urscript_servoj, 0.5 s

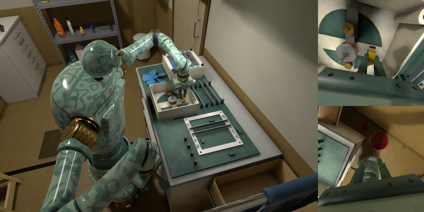R joints 136 77 -100 127 154 -128 121, 390 -340 995, 0 0 -100, -41 -91 0, 38. L joints 123 56 -114 115 123 -85 12, 490 245 881, 4 -11 -99, 93 37 0, 17. Torso joints 210. Base. Camera 487 -575 1659, -12 67 -73, 99 14 -4
servoj([2.3681, 1.3495, -1.7458, 2.2222, 2.6807, -2.2344, 2.1112]) # right
rq_move(167) # right
servoj([2.1537, 0.9787, -1.9855, 2.0013, 2.1474, -1.4914, 0.2091]) # left
rq_move(216) # left
set_torso([0.210])
set_base([0.000, 0.000, 0.0000])

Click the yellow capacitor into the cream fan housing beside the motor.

servoj([2.1330, 0.9755, -1.9870, 2.0012, 2.1223, -1.4738, 0.2078]) # left
rq_move(254) # left
set_base([0.000, 0.000, -0.0002])
